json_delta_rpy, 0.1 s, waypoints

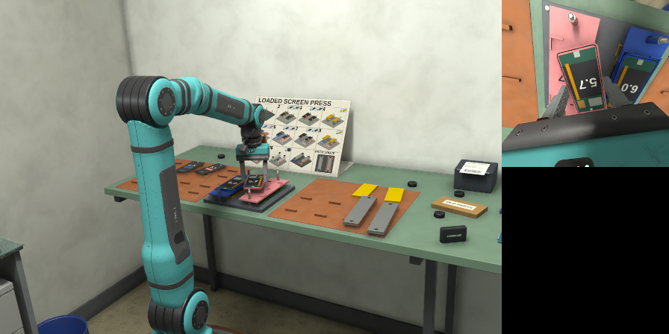R 555 -122 68, 0 0 -100, -9 100 0, 64. Base. Camera -1101 -532 683, 92 23 -32, 22 -97 -7

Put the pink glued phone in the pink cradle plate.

{"arm": {"position": {"x": -4.3, "y": -16.6, "z": -1.2}, "rotation": {"roll": -0.1, "pitch": 0.3, "yaw": -11.2}, "grip": 0.54}, "base": {"forward": 0.2, "left": -0.7, "turn_left": 0.0}}
